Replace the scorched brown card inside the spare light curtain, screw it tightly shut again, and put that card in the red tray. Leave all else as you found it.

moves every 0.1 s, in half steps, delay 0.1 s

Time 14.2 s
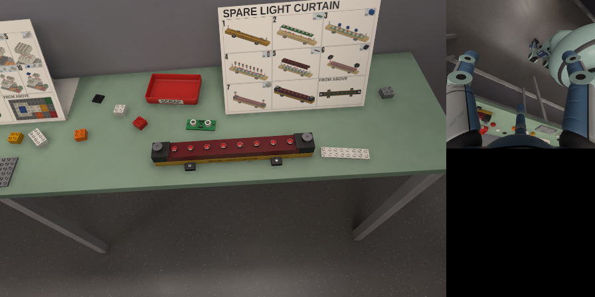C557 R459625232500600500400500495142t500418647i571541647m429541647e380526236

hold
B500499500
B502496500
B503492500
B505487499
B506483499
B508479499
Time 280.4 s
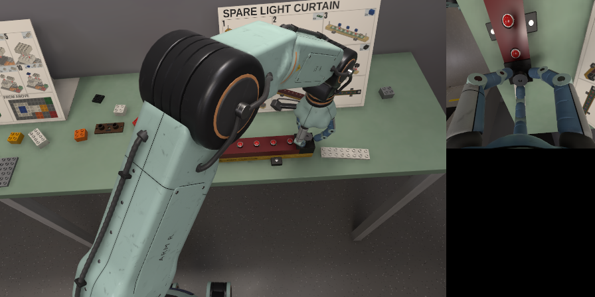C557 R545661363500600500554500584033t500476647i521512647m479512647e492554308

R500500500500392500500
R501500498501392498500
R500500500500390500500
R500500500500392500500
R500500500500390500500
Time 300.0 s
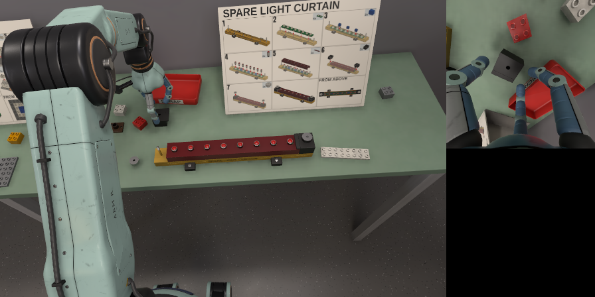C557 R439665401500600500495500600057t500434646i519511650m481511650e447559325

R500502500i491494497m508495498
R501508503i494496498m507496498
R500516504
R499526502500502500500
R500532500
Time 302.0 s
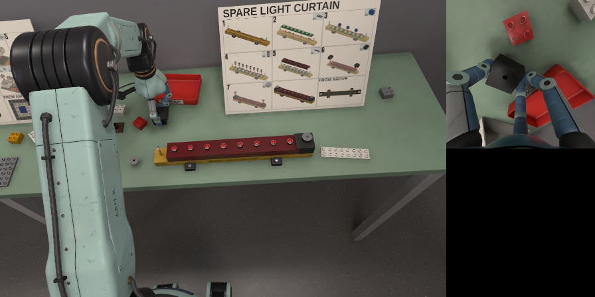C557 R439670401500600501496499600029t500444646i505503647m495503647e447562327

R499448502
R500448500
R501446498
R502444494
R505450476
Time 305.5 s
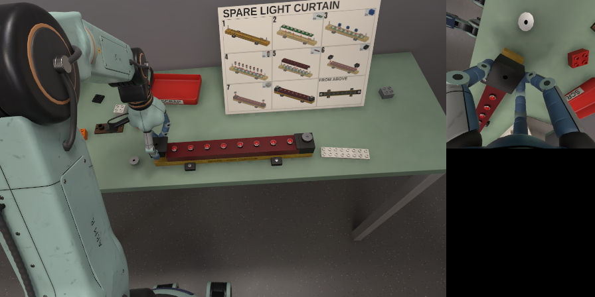C557 R445662366500600499497501600029t500444647i505503647m495503647e450540303

R500500500
hold
hold
R500510500
R500518500
R500522500
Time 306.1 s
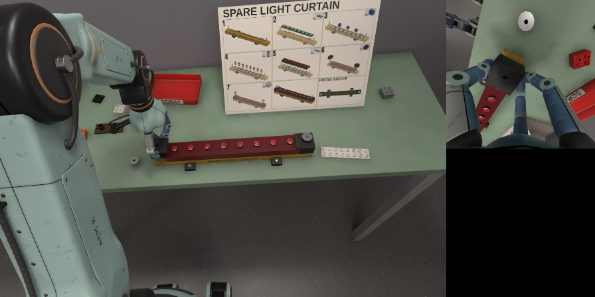C557 R445663366500600499497501600029t500444647i505503647m495503647e450540304

R500522500
hold
R500504500
R500500500
hold
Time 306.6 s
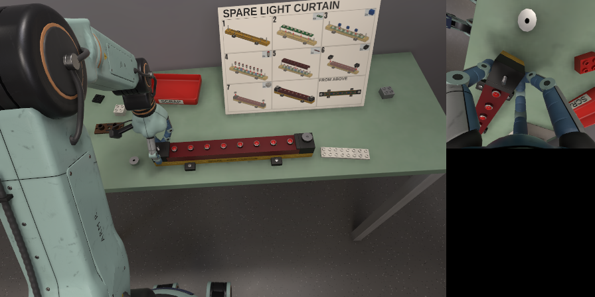C557 R445667366500600499497501600029t500444647i505503647m495503647e450542306

hold
Rt500491500i499500498m501499498
Rt500487498i504502500m496502500
Rt500487498
Rt500491499i504503500m496503500
Rt500498501i504503500m496503500
Rt500501502i504503500m496503500
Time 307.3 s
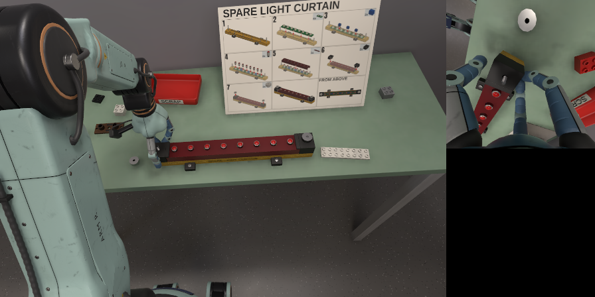C557 R445667366500600499497501600044t500430645i509505646m491505647e450542306

Rt500503502i504502500m496502500
Rt500502501i505503500m496503500
Rm496502500
hold
hold
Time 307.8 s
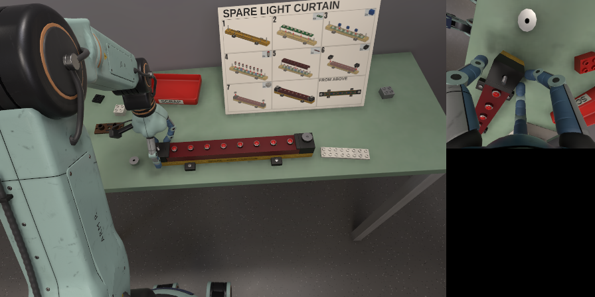C557 R445667366500600499497501600053t500432647i515509646m485509646e450542306

hold
R500490500t500502499
R500476500
R500458500t500501500
R500448500
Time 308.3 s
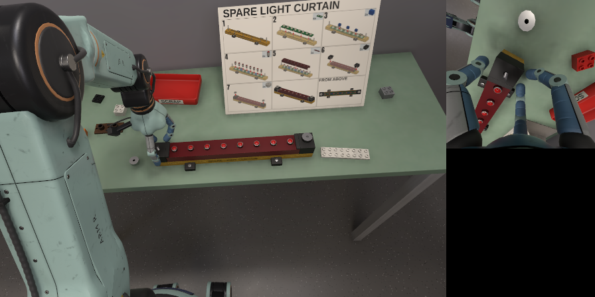C557 R445664366500600499497501600053t500434646i516509646m484509646e450541305

R500456500
R500472500
R500486500
R500496500
hold
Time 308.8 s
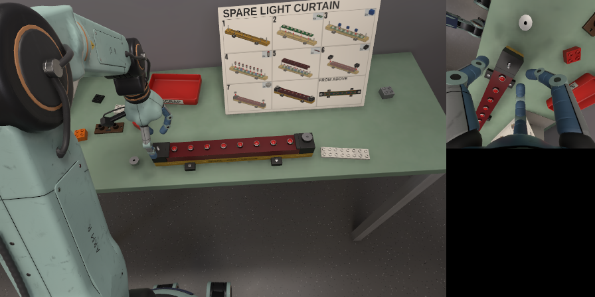C557 R445655366500600499497501600053t500434647i516509646m484509646e450537299

hold
R493500497500492500500t500513500i505503500m495503500
R484500492500480500500t500519500
R471502486502464501500t500517499
R461502480502452501500t500512499
R452502475500442500500t500512500
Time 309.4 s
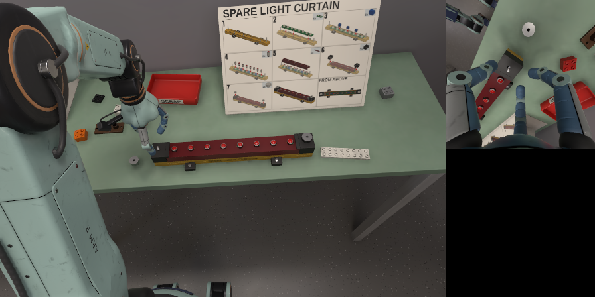C557 R441655364500600500482500598049t500451647i521512646m479512646e449537298

R447502475500436500500t500512500
R449504476500438500500t500512500
R455502478500446500500t500512500
R467502485499462502500t500502500i497498499m503498499
R482502491499478502500t500507497i489493495m512494495
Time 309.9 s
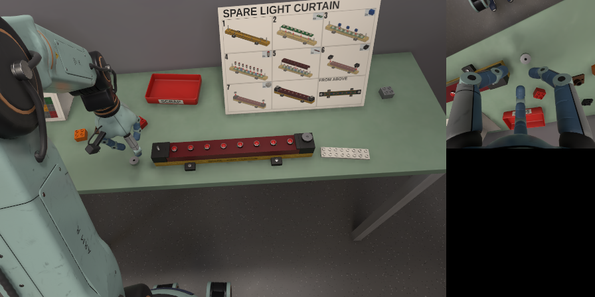C557 R428656358501600500432500573037t500469647i521512646m479512647e445535295

R491500496500488500500t500503499i498499499m502499499
Rt500511497i491495496m509495496
R500500500t500500502i507504503m493504503
Rt500501500i499500500m501500500
Rt500497502i508505503m492504503
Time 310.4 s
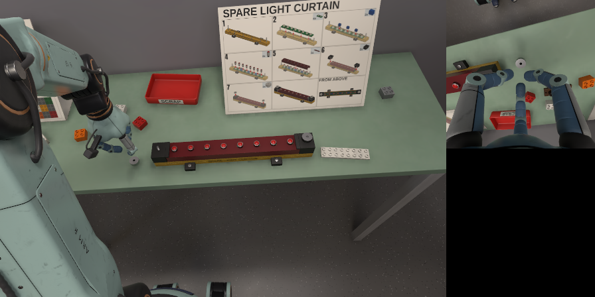C557 R425656356500600500424500565020t500478645i514508644m486508644e444535294

hold
hold
R500514500
R500530500m499501500
R500540500
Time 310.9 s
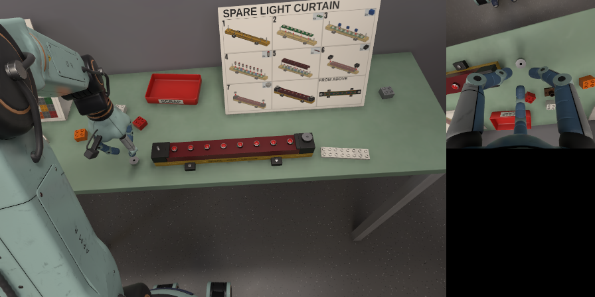C557 R425657356500600500424500565034t500475647i522513646m479512647e444535295

R500544500
R501548498
R500548500
R500540500
R500532500
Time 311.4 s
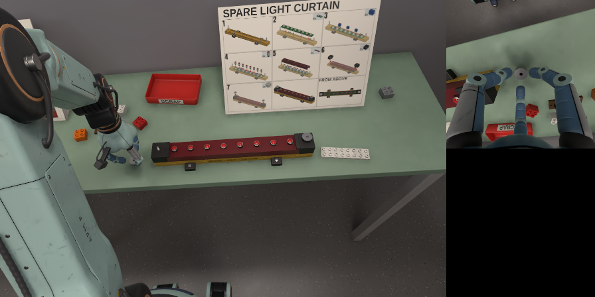C557 R425670356500600500424500565034t500475647i522513646m478513646e442540303

R500518500
hold
hold
hold
Rt500505500i496498500m504498500
hold
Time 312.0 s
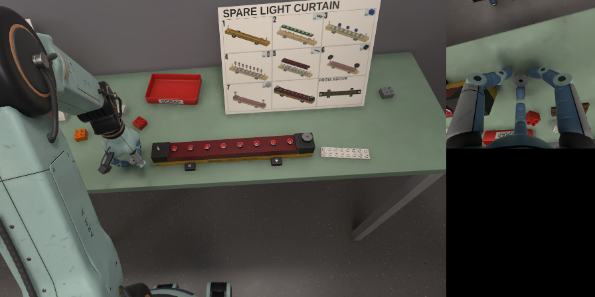C557 R425674356500600500424500565034t500475647i522513646m478513646e442542305

Rt500505500i496498500m504498500
Rt500505500i496497500m504497500
Rt500505500i496497500m504497500
Rt500501500i499499500m501500500
Rt500506497i492495496m508495496
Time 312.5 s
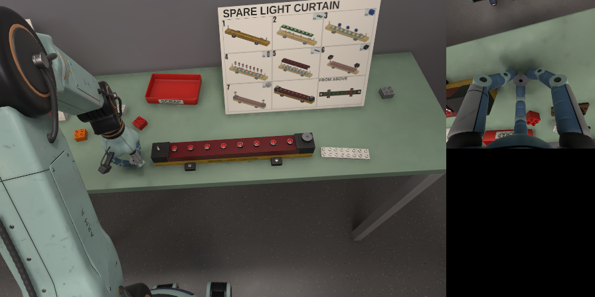C557 R425674356500600500424500565023t500481647i517510647m483510647e442542305

Rt500513493i484490490m516491490
Rt500517490i478487486m521487486
Rt500517491i479488487m520488487
R500492500i480488488m519488489
R500480500t500516492
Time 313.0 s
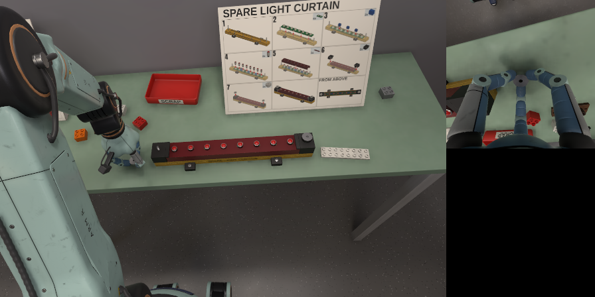C557 R425674356500600500424500565020t500483646i516510646m485510645e442542305

R500466500t500511495i487491493m512491493
R500456500
R500450500
R500448500
R500448500
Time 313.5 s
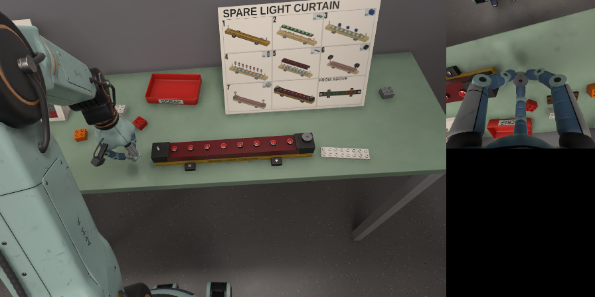C557 R425663356500600500424500565020t500482646i516509646m485509646e443538299

R500446500500498500500
R507450503500484500500
R518462503500462500500
R528476505498442499500
R536490506498426499500t500513494i485491492m513490493
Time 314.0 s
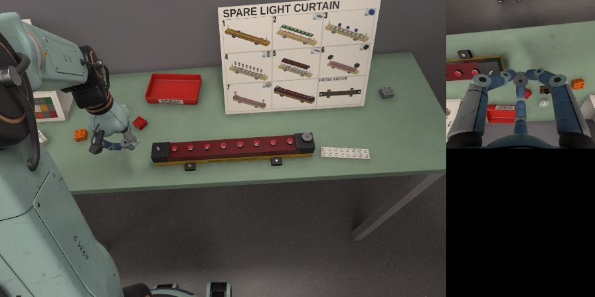C557 R428650357500600501413500549020t500482646i516509646m485509646e446533291

R540498507500418500500t500514493i483490490m515489491
R539500505500418500500t500516492i482488489m518488489
R539500505500416500500t500517491i481487488m519488488
R539500505501418498500
R538506506501422498500
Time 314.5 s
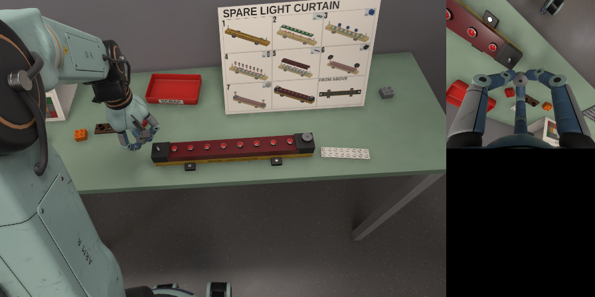C557 R439650358499600500403500474020t500482646i516509646m485509646e449533290

R532518506500432500500
R522528504500452500500
R511530500501476498500
R503522499501492498500
R501510498
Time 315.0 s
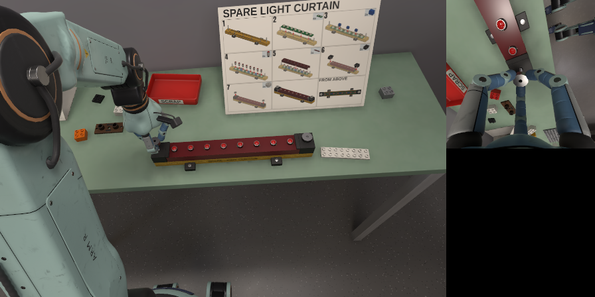C557 R445655359500600500424500434020t500482646i516509646m485509646e450534294

hold
hold
R500500500
Rm518487489
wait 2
R500500500
R500502500501500498500
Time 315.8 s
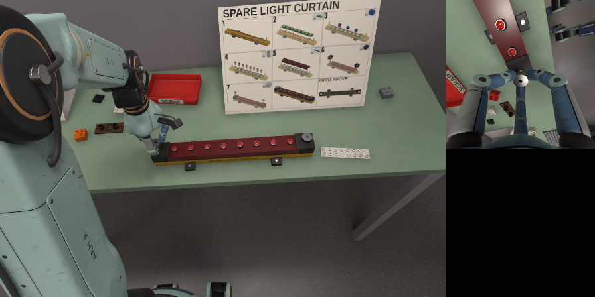C557 R445656359500600500425500434020t500482646i516509646m485509646e450535295

hold
R498502499501500498500
R500502500501500498500
R500504500
R500508500
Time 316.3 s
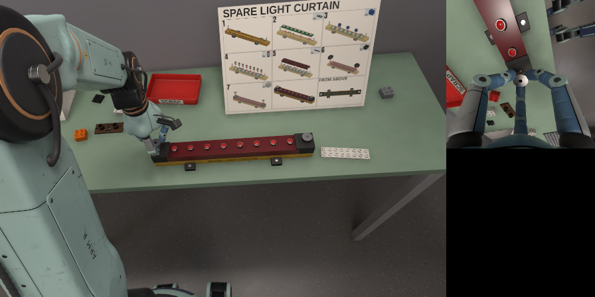C557 R445657359502600501425502434020t500482646i516509646m485509646e450535295

R500512500
R500512500
R500512500i482486489
R500508500
hold
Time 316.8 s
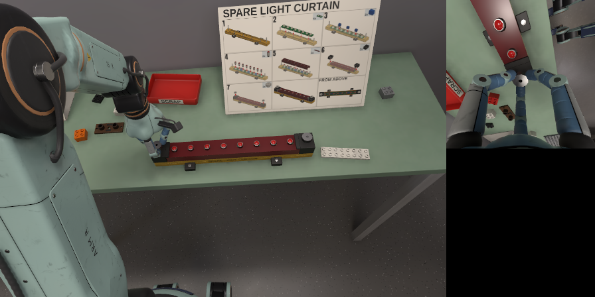C557 R445660359502600501425502434020t500482646i516509646m485509646e450536297

hold
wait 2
R500500500500512500500
R500500500499526497500
R500500500498548499500m517486489
R500500500500570500500
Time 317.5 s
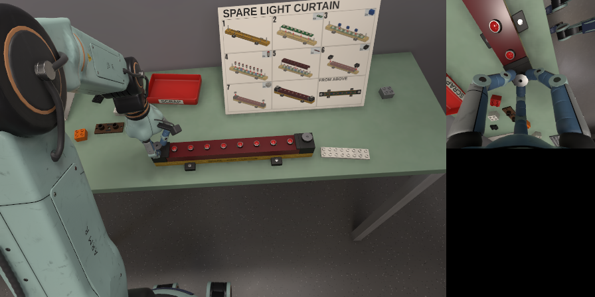C557 R445660359503600500419502442020t500482646i516509646m485509646e450536297

R500500500500590500500
R500500500500604500500
R502500501500608500500
R500500500500608500500
R500500500500610500500
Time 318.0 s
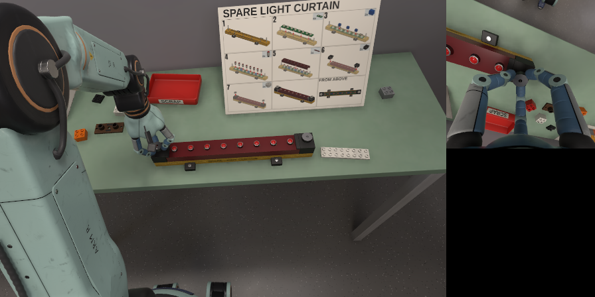C557 R445660359502600498403502524020t500482646i516508646m485509646e450537298

R500500500500612500500
R500500500500610500500
R501500498500612500500
R501500498500610500500
R500500500500612500500
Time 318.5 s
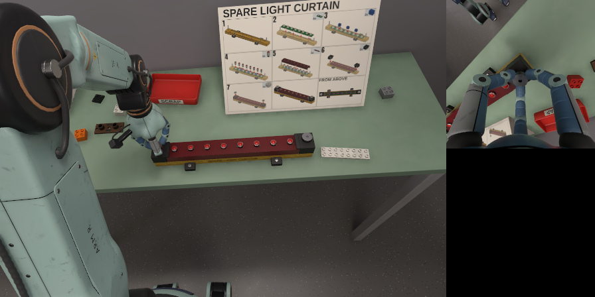C557 R445660359499600498472502596020t500482646i516508646m485509646e450537298

R500500500500610500500i481488488m516486489
R501500498500610500500
R499500497500612500500
R498500499500610500500
R500500500502610501500
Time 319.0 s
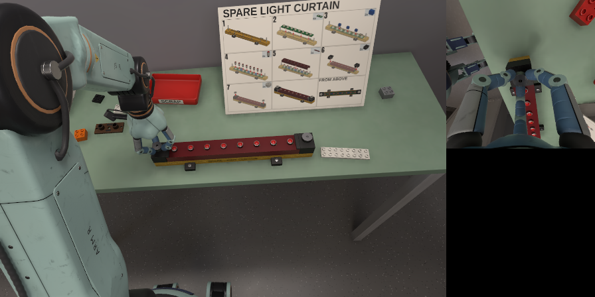C557 R445660359498600499571502571020t500482646i516509646m485509646e451536298

R500498500502612501500
R498500499500610500500
R498500499500612500500
R498500499500610500500
R498500499500610500500
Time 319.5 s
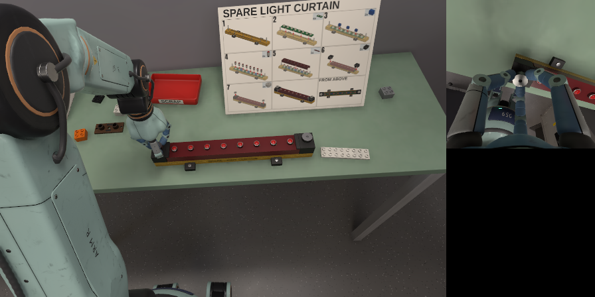C557 R445660359498600502596503474020t500482646i515509646m484508646e451536296

R500500500500612500500
R500500500500604500500i482487488
R500500500500566500500
hold
Rt500515493i486489491m513488492
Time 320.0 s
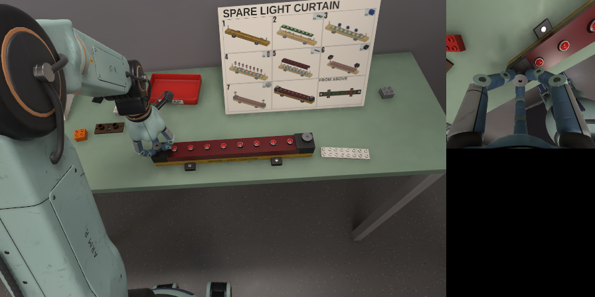C557 R445660359500600503539503408020t500482646i515509646m484508646e450536296

Rt500513494i489491493m510490494
Rt500510496i491493496m508492496
R499498502496498500500t500503499i497497499m503497499
R499498502494496500500t500499500i501500500m499500500
R499498502496490500500t500497499i502501499m498501499
R499498502500482500500t500497499i503502499m497502499
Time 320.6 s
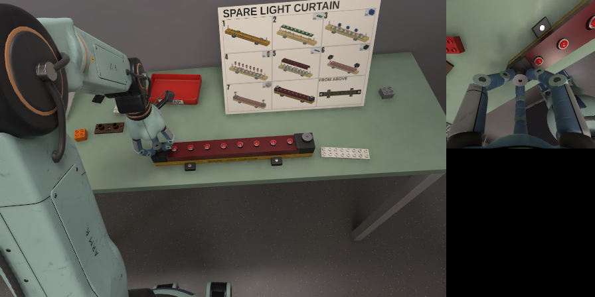C557 R445660359500600500539500408023t500480647i517509647m483509647e450536297

R500500500500464500500
R500500500500442500500
R500500500500418500500t500499501
R500500500500400500500t500499501i501501501m499501501
R500500500500392500500t500499501
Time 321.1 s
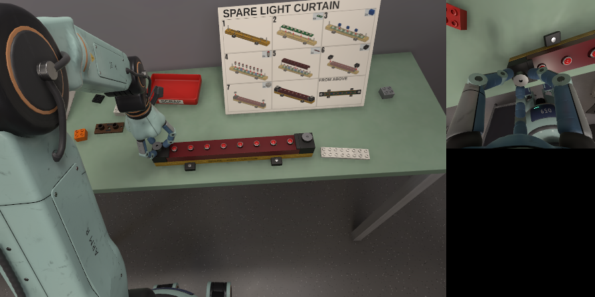C557 R445660359500600500575500434029t500477646i520511646m480511646e450536297

R500500500500390500500t500499500
R500500500500392500500
R500500500500390500500
R500500500500390500500
R500500500500390500500
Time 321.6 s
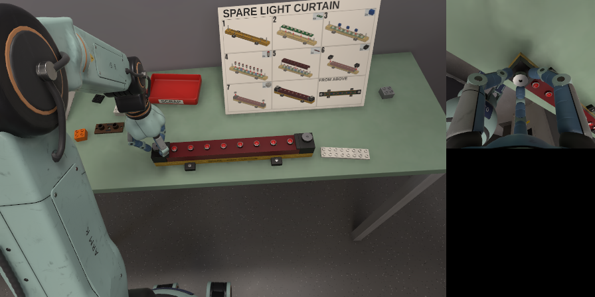C557 R445660359500600501595500531032t500476647i521512647m479512647e450536297

R500500500500390500500
R500500500498392499500
R500500500498390499500
R500500500500388500500
R501500498500390500500
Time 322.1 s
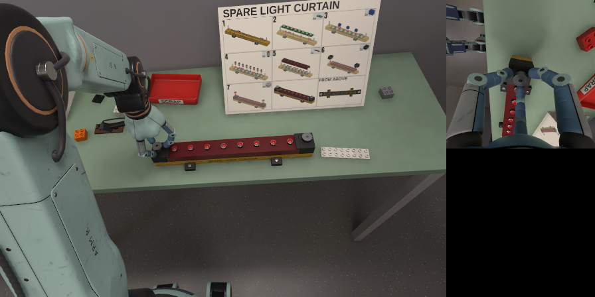C557 R445660359500600500520500598032t500476647i521512647m479512647e450536297

R501500498500392500500
R500500500500390500500
R499500502500390500500
R500500500498390499500
R500502500498390499500
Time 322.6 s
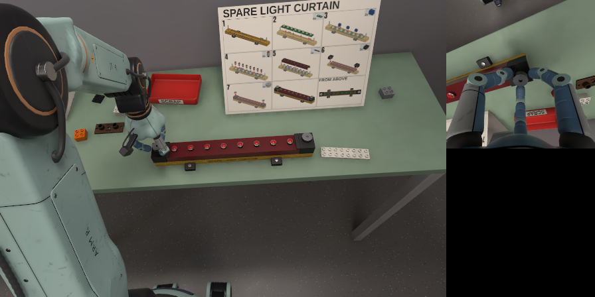C557 R445660359500600501425499567032t500476647i521512647m479512647e450536297

R500500500500392500500
R500500500500390500500
R500500500500392500500
R500500500500390500500
R500500500500392500500
